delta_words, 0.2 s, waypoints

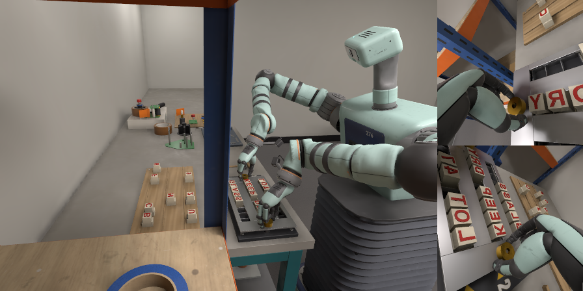R 106 433 785, 0 100 1, -74 1 -68, 19, tips 13 18 104, 13 62 105, 6 37 55. L 141 432 536, 0 100 1, 76 -1 65, 20, tips 13 -17 104, 13 -62 105, 5 -37 60. Base. Camera 470, 1 37 93, 100 -2 0

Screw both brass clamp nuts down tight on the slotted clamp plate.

R left 2 up 1 away 1 tipnear 1 ccw 10t500500500i500500499m500500505 L up 1 away 1 tipnear 1 ccw 10 close 1t500500500i500501500m501500502 B500500500
